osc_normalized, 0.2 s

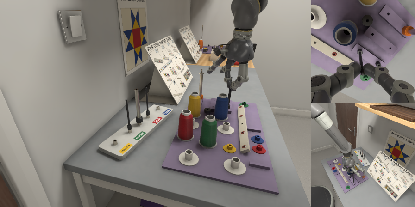R 488 -257 133, 6 -8 -100, 58 -81 10, 1, tips 0 -15 176, 30 122 159, 0 9 178, -30 119 162. Base. Camera 511 503 404, 33 -83 -44, -94 -35 -4

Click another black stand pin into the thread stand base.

[0.000, 0.001, 0.013, 0.000, 0.000, 0.000, 1.00, 0.000, 0.025, -0.019, 0.000, -0.020, 0.014, 0.000, -0.035, -0.029, 0.000, -0.043, 0.035, 0.000, 0.000, 0.000]
